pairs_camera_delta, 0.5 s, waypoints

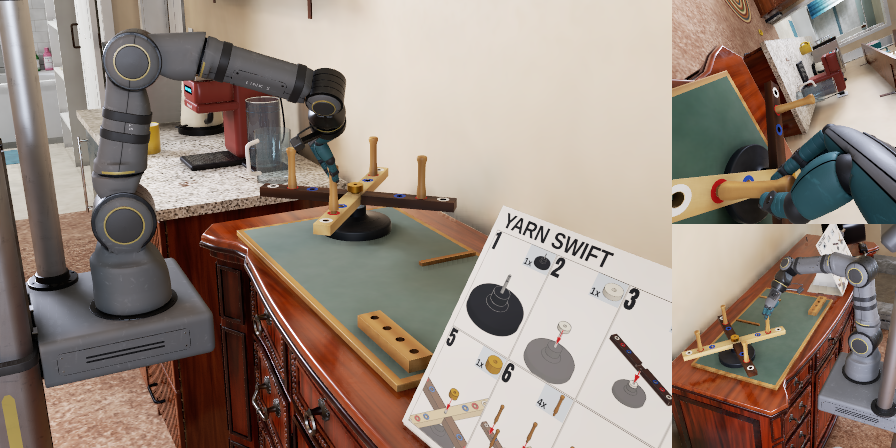R -8 -94 1466, 32 83 46, -38 -33 86, 5, tips 13 24 105, 13 47 106, 5 38 53. Base. Camera 565, -2 -94 -33

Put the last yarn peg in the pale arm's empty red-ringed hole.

position x=+0 y=+8 z=+3 grip=-5 thumb thumb_x=+1 thumb_y=+7 thumb_z=-2 index index_x=+1 index_y=-7 index_z=-3 middle middle_x=+0 middle_y=+0 middle_z=+0 | base forward=+0 left=+0 turn_left=+0.0
